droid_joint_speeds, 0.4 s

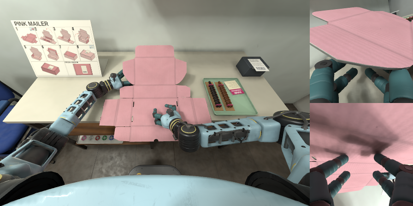R joints 56 45 -101 137 -7 -73 -6, 399 -36 792, 76 33 -57, -40 92 -1, 43, tips 17 -30 130, 19 30 131, -19 30 131, -19 -30 131. L joints 31 31 -34 65 136 -44 -30, 629 128 811, 54 -84 -4, -79 -50 -35, 14, tips 19 15 131, 19 -15 131, -19 -15 131, -19 15 131. Torso joints 593. Base. Head 0 56. Camera 121 0 1281, 56 0 -83, 0 -100 0

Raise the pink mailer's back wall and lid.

[0.00, 0.00, 0.00, 0.00, 0.00, 0.00, 0.00, 0.61, 0.000, 0.000, 0.000, 0.000, 0.000, 0.000, 0.000, 0.000, 0.000, 0.000, 0.000, 0.000, 0.00, 0.00, 0.00, 0.01, 0.00, 0.00, 0.00, 0.88, 0.000, 0.000, 0.000, 0.000, 0.000, 0.000, 0.000, 0.000, 0.000, 0.000, 0.000, 0.000, -0.001, 0.000, 0.000, 0.000, 0.00, 0.00]
